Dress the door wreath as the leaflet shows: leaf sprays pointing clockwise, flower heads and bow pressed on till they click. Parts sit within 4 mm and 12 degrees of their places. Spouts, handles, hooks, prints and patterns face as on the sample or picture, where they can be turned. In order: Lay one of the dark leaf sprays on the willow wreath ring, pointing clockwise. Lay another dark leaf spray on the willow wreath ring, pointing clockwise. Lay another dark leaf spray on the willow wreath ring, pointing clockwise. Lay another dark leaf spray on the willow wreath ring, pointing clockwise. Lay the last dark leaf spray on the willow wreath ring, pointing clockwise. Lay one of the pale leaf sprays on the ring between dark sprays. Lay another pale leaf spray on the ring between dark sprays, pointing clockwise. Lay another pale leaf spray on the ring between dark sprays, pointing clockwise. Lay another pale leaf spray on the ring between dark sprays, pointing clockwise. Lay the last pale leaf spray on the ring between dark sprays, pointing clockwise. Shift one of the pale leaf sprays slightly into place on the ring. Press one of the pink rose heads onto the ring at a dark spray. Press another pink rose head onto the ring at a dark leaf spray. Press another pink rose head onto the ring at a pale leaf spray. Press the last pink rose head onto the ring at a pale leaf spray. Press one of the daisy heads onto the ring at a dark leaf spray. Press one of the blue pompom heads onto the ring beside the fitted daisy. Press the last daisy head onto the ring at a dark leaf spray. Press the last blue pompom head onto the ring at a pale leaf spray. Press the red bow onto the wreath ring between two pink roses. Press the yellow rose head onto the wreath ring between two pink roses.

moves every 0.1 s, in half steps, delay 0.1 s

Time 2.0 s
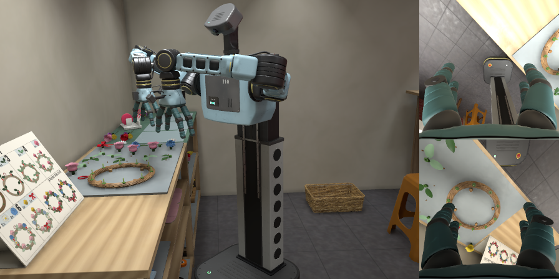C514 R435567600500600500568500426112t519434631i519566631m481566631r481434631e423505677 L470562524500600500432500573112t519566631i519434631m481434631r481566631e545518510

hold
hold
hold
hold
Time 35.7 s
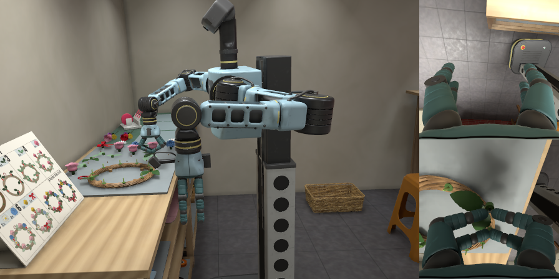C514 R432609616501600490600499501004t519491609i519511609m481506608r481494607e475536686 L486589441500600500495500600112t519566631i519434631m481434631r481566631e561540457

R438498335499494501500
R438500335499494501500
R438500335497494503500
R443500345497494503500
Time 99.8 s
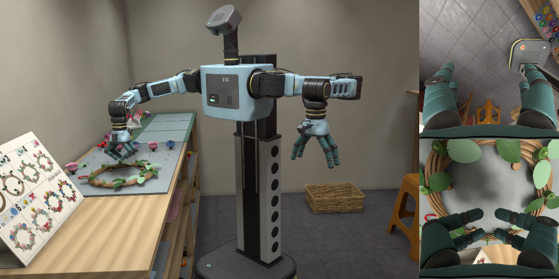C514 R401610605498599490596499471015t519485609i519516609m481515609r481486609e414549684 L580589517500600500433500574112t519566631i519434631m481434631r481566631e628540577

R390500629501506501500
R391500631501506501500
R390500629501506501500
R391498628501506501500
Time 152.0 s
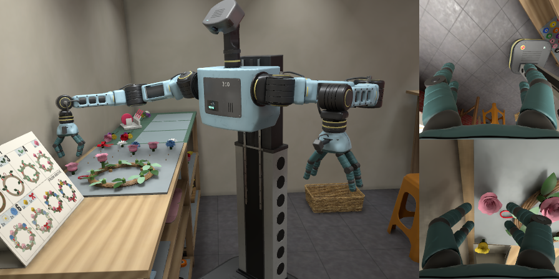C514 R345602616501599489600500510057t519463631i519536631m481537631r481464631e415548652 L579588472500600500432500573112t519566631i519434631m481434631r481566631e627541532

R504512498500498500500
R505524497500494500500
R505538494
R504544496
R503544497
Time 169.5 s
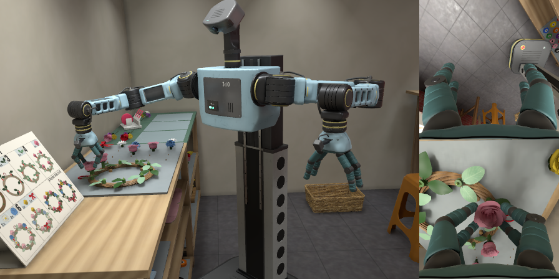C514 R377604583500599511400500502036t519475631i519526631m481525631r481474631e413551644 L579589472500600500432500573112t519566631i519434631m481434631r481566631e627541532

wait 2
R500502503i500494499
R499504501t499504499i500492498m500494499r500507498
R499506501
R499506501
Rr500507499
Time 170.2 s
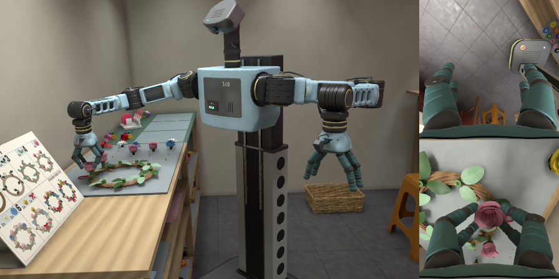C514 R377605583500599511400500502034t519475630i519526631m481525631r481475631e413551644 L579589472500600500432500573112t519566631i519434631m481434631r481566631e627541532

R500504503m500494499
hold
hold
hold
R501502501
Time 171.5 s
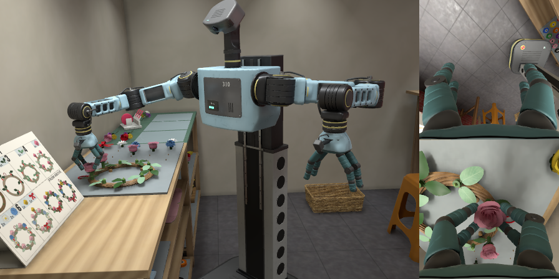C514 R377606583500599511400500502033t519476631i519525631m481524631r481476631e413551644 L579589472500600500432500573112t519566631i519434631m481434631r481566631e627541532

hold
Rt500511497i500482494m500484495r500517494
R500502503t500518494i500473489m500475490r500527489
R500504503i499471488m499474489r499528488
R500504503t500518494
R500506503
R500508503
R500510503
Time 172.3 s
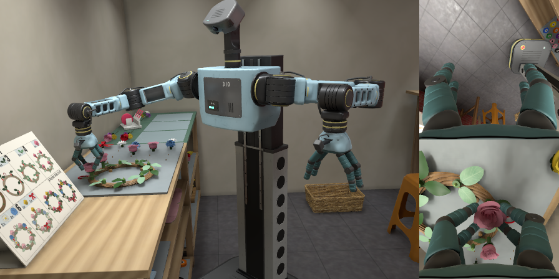C514 R377606583500599511400500502031t519477630i519524630m481522630r481477630e413551644 L579589472500600500432500573112t519566631i519434631m481434631r481566631e627541532

R500510503
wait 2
Rt500520493i500467485m499471487r499531486
Rt499525490i500461480m500465482r500537481
R500508503t499526489i500460478m500464481r500538480
R500510503
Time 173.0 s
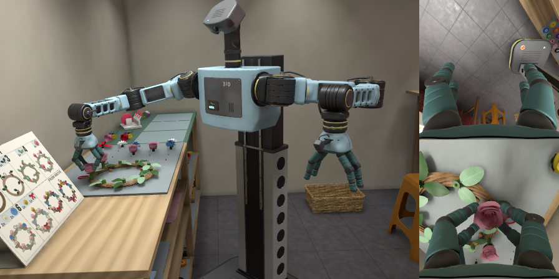C514 R377607583500599511400500502030t519477630i519524630m481522630r481478630e413551644 L580589472500600500432500573112t519566631i519434631m481434631r481566631e627541532

hold
R499512504
R499514504
hold
hold
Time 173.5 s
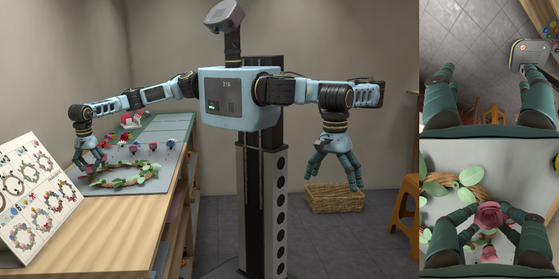C514 R377607583500599511400500502030t519478630i519524630m481522630r481478630e413552644 L580589472500600500432500573112t519566631i519434631m481434631r481566631e627541532

hold
R499510501
R499510501501498499500
R499510501501494499500
R499510501501488499500
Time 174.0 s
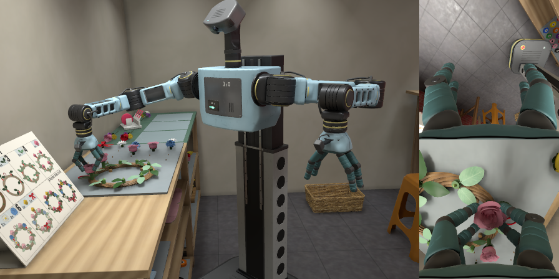C514 R377607583500599511400500502030t519478630i519524630m481522630r481478630e413552644 L580589472500600500432500573112t519566631i519434631m481434631r481566631e627541532

R500510503500482500500
R500510503500478500500
R500510503499478499500
R499510501500480497500
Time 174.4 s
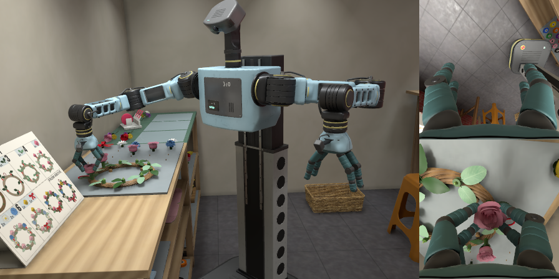C514 R377607583499599511400499494030t519478630i519524630m481522630r481478630e413552644 L580589472500600500432500573112t519566631i519434631m481434631r481566631e627541532

hold
R499510501501492499500
hold
hold
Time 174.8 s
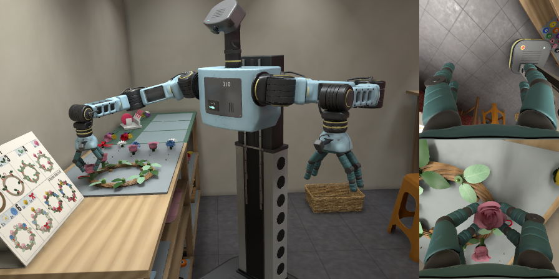C514 R377607583498599511401500486030t519478630i519524630m481522630r481478630e413551644 L580589472500600500432500573112t519566631i519434631m481434631r481566631e627541532

R500504503t500520493i500466484m500470486r500531485
R500500503t500508498i500486496m500488496r500513496
R500498503t500499500i500501500m500501500r500499500
Rt500497500i500503500m500503500r500497500
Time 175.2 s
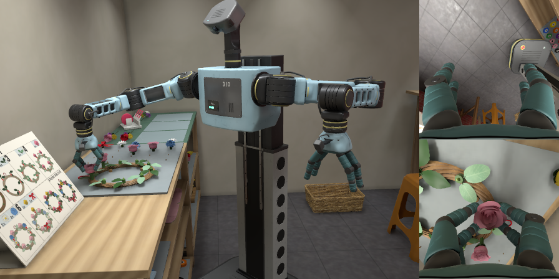C514 R377607583498599511401500485032t520477630i519525630m481522630r481477630e413551644 L579589472500600500432500573112t519566631i519434631m481434631r481566631e627541532

R501494501t500496500i500505500m500505500r500496500
R500486503500502500500t499488500i500511500m500513500r500488500
R498466514497508500500t499486501i500513500m500514501r500486500
R495450533494516500500t499491501i500508501m500510501r500489501
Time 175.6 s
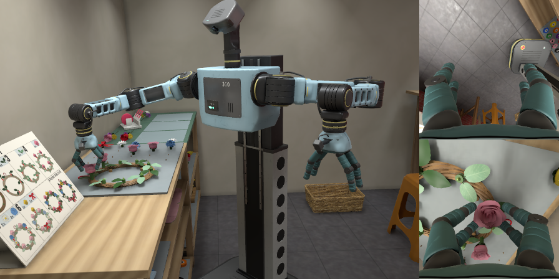C514 R377606583499599511401500485046t519469630i519532631m481530630r481470630e413551644 L579589472500600500432500573112t519566631i519434631m481434631r481566631e627541532

R488448570489532501500t500497501i500503501m500504501r500495501
R482456607484548499500r500500501
R477472643477566501500t500501500i500499500r500501500
R474484664476574503500
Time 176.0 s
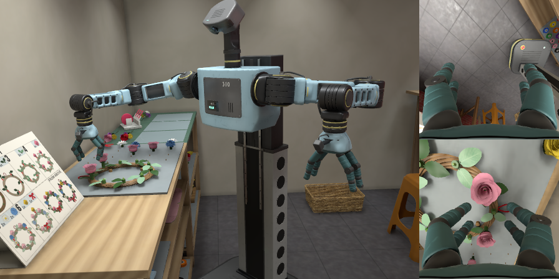C514 R375599594500600505400500504058t519463631i519537631m481537631r481463631e415547654 L579589472500600500432500573112t519566631i519434631m481434631r481566631e627541532

R475492660476574506500
R479494637481564507500
R486496597486546506500
R491498559493528505500
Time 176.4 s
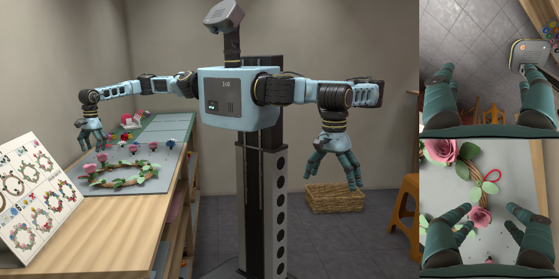C514 R370597619496600492410500543057t519463631i519536631m481537631r481464631e426538674 L579588473500600500432500573112t519566631i519434631m481434631r481566631e627541532

R496500529
hold
R502500504500502500500
hold
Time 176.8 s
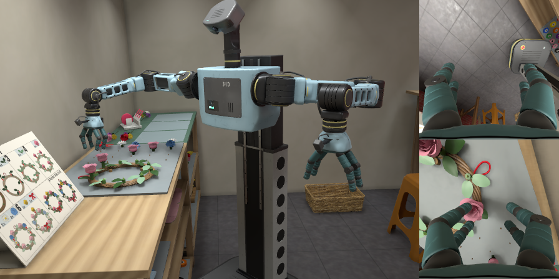C514 R369597624494599491414500550057t519463631i519536631m481537631r481464631e430534679 L579588472500600500432500573112t519566631i519434631m481434631r481566631e627541532

hold
hold
B500501497
B501503489
B503506476
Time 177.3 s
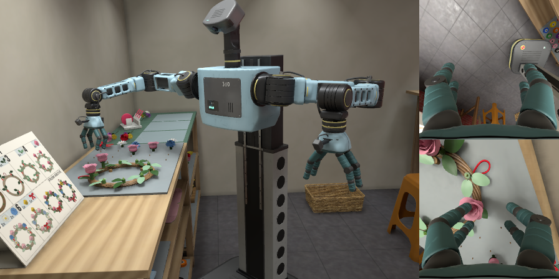C514 R370597626494599491415500552057t519463631i519536631m481537631r481464631e432534680 L578588472500600500433500574112t519566631i519434631m481434631r481566631e626541530

B505510464
B507513452
B509516443
B510518434
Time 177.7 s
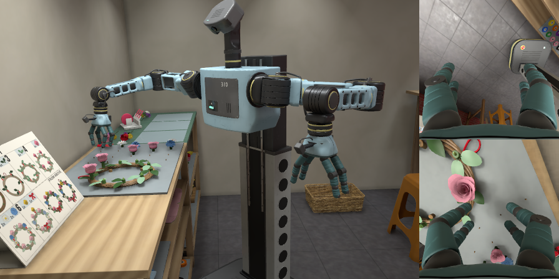C514 R375597639493599491421500561057t519463631i519536631m481537631r481464631e440534684 L565588463500600500442500581112t519566631i519434631m481434631r481566631e621541519

B510520428
B511520424
B512521422
R500500500 B512521421
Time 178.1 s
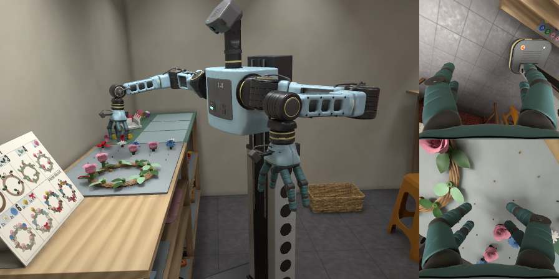C514 R389597662491599493436500577057t519463631i519536631m481537631r481464631e462534692 L537588449500600500460500592112t519566631i519434631m481434631r481566631e604541493

B511521423
B510519428
B510517435
B509515443
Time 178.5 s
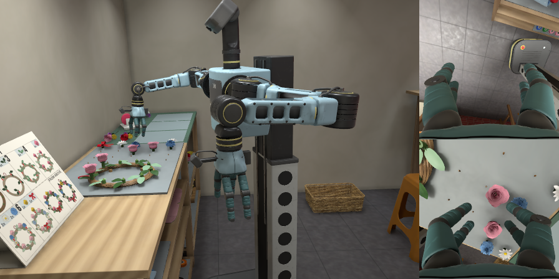C514 R409597682490599495454500589057t519463631i519536631m481537631r481464631e486534696 L506589442500600500482500598112t519566631i519434631m481434631r481566631e580541470

B507513453
B504510464
B503507476
B501503489
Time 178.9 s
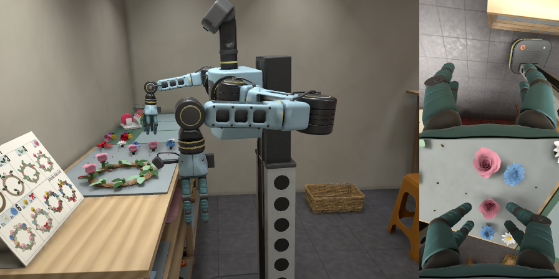C514 R422597692490599496466500594057t519463631i519536631m481537631r481464631e502534695 L487589441500600500494500600112t519566631i519434631m481434631r481566631e563541458

hold
hold
hold
hold
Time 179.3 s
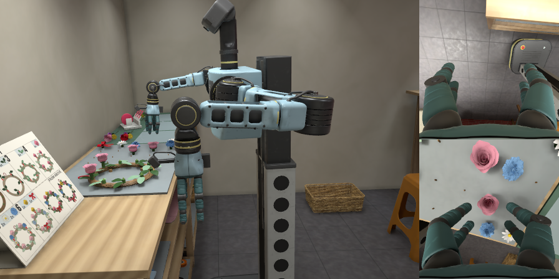C514 R423597693490599496467500594057t519463631i519536631m481537631r481464631e505534695 L486588442500600500495500600112t519566631i519434631m481434631r481566631e560541457

hold
R501508499
R503516500
R501524501
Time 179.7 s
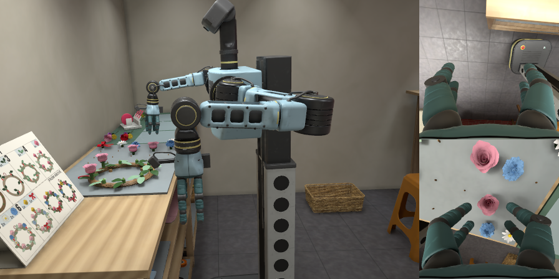C514 R423598692490599496467500594057t519463631i519536631m481537631r481464631e505534695 L486589441500600500495500600112t519566631i519434631m481434631r481566631e560541457

R501524501
R500518500
R501512499
hold
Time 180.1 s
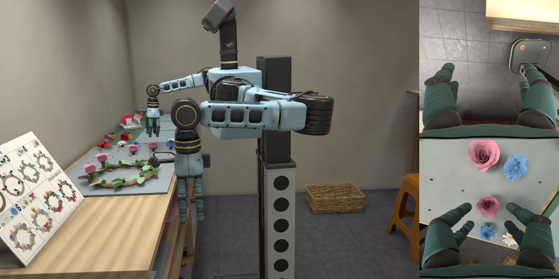C514 R423602693490599496467500594057t519463631i519536631m481537631r481464631e504534695 L486588441500600500495500600112t519566631i519434631m481434631r481566631e560541457

hold
hold
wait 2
R500512500
R500526497
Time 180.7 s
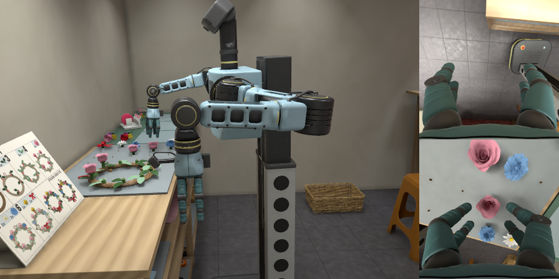C514 R423602692490599496467500594057t519463631i519536631m481537631r481464631e504535695 L486588441500600500495500600112t519566631i519434631m481434631r481566631e560541457

R500540497
R500548497499498501500
R501544499
R501536499
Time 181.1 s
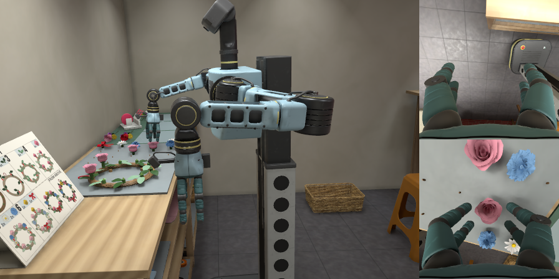C514 R423609692489599496467500594057t519463631i519536631m481537631r481464631e503536695 L486588441500600500495500600112t519566631i519434631m481434631r481566631e560541457

R501524499
R501516499t500506500i500494500m500494500r500506500
R500510500t500512500i500488500m500488500r500512500
Rt500512500i500488500m500488500r500512500
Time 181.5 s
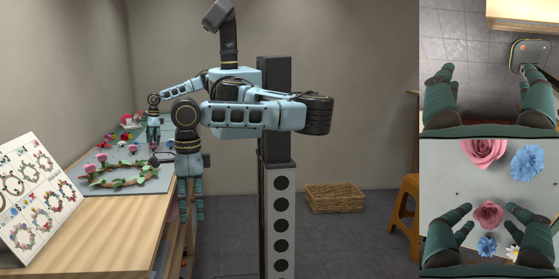C514 R423613692489599496466500594052t519466631i519534631m481535631r481465631e502537695 L486588441500600500495500600112t519566631i519434631m481434631r481566631e560541457

Rt500505500i500495500m500495500r500505500
Rt500503500i500494499m500494499r500506499
R503500500t500502499
Rt500504499i500493498m500493498r500507498
Rm500494499
hold
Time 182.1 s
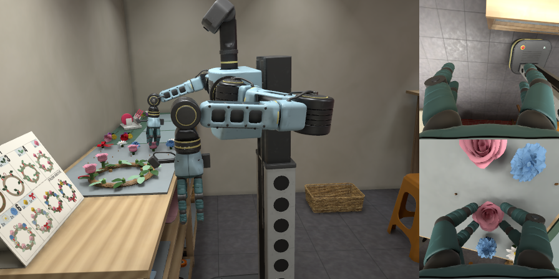C514 R423614692489599496466500594035t519475631i519526631m481526631r481473631e502537695 L486588441500600500495500600112t519566631i519434631m481434631r481566631e560541457

Ri500495499r500506499
hold
hold
R500494500
R501486499500502500500
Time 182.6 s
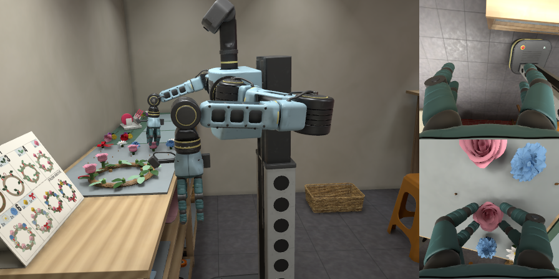C514 R423614692489599496466500594034t519475631i519525631m481526631r481474631e502537695 L486588441500600500495500600112t519566631i519434631m481434631r481566631e560541457

R501464490500508500500
R503442476500516500500
R507420444500536500500
R511410413500556500500
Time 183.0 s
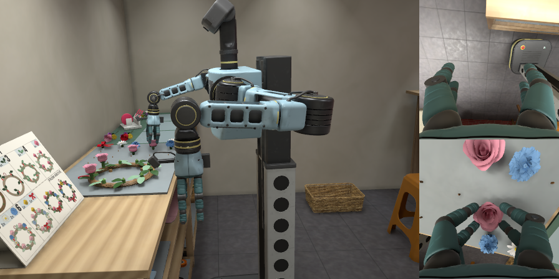C514 R423609691489599496470500595033t519476631i519525631m481526631r481474631e503536695 L486588442500600500495500600112t519566631i519434631m481434631r481566631e560541457

R514418379501578499500
R516434353501594499500
R517458340500604500500
R516476335500608500500
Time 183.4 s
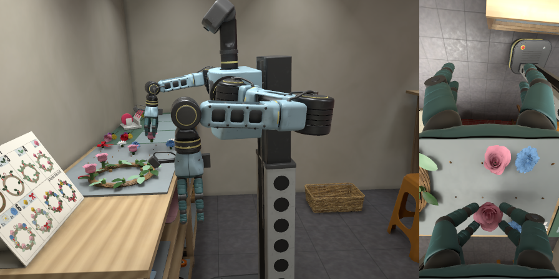C514 R425596674489599501507500600033t519476631i519525631m481525631r481474631e504534695 L486588441500600500495500600112t519566631i519434631m481434631r481566631e560541457

R516490332497610500500
R517496330497610500500e387568461
R518498333497608500500e378564447
R518498339500606500500
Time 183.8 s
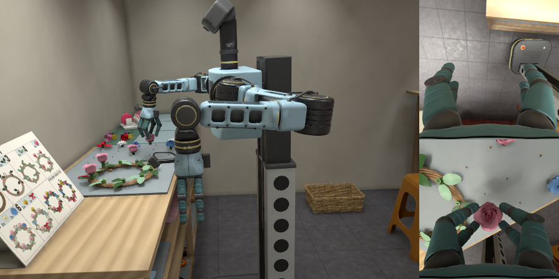C514 R427593647491599507563500578033t519476631i519524631m481525631r481474631e490543692 L486588441500600500495500600112t519566631i519434631m481434631r481566631e560541457

R515498358500594500500
R512498382500580500500i500497500e406528432
R508500419499556501500e436508451
R507500453500534500500e462494471
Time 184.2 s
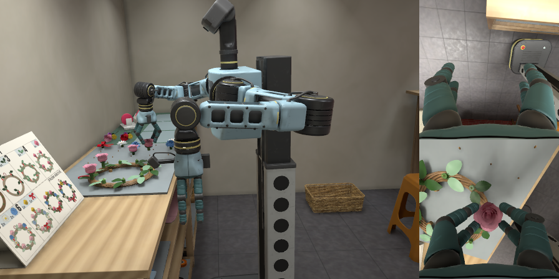C514 R429593623496599511594500534032t519476630i519524631m481525631r481475631e471552681 L486589441500600500495500600112t519566631i519434631m481434631r481566631e560541457

R506500478497516500500e484492488
R504500493i500497499e494488497
Re500490503
hold
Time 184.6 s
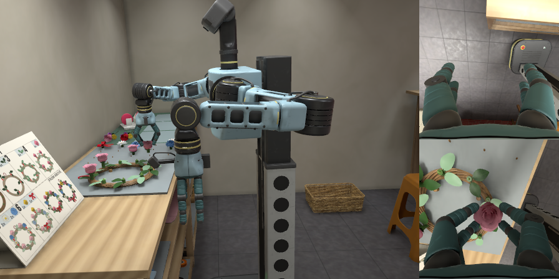C514 R430593616498599511598500519032t519476630i519524631m481525631r481475631e466551677 L486589441500600500495500600112t519566631i519434631m481434631r481566631e560541457

R501500501500500500500
hold
hold
hold
hold
